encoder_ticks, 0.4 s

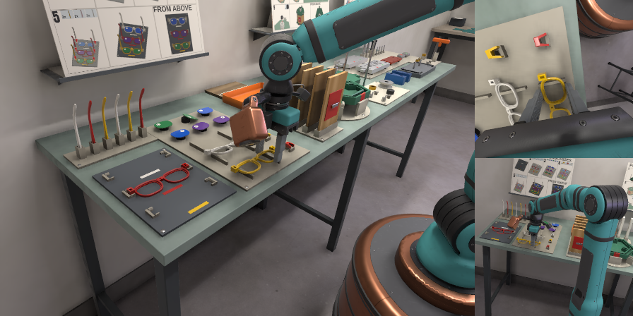R joints 3 -2 120 0 62 -52, 597 -26 791, 0 0 -100, -76 65 0, 45. Camera 669 658 1173, 0 -86 -51, -100 -4 6
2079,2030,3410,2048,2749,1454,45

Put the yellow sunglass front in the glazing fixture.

2020,2074,3334,2048,2781,1513,35
